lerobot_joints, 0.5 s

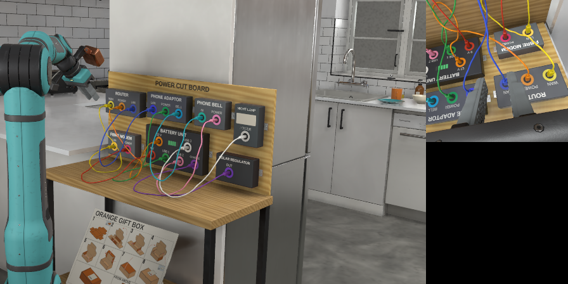R joints -54 -6 99 -34 60 56, 518 452 294, 67 9 -74, -14 99 0, 27. Camera -525 -1259 545, 68 70 -20, 72 -69 4
{"j1.pos": -54.4, "j2.pos": -6.5, "j3.pos": 98.6, "j4.pos": -34.0, "j5.pos": 60.5, "j6.pos": 55.8, "grip.pos": 25}

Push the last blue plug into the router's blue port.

{"j1.pos": -61.3, "j2.pos": -11.3, "j3.pos": 103.8, "j4.pos": -32.2, "j5.pos": 66.6, "j6.pos": 60.3, "grip.pos": 25}
